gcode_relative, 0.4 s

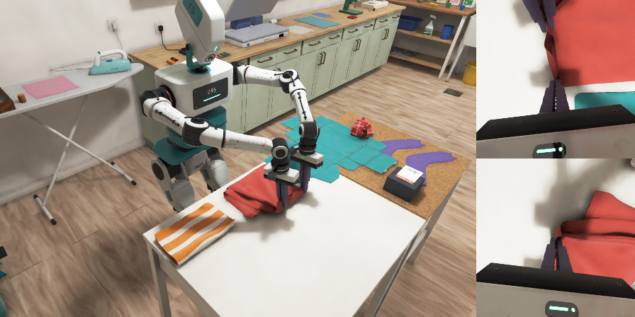R 620 -56 186, 14 8 -99, -98 -14 -15, 5. L 625 83 186, 15 -9 -98, -99 3 -15, 3. Base. Camera 1136 -898 1099, -55 60 -59, 72 69 3

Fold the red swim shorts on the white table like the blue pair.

T1 G91 G1 X2.3 Y-0.2 Z-5.4 A0.0 B0.0 C0.5 S30.1
T2 G91 G1 X1.6 Y0.3 Z-4.6 A0.0 B0.0 C0.0 S30.2
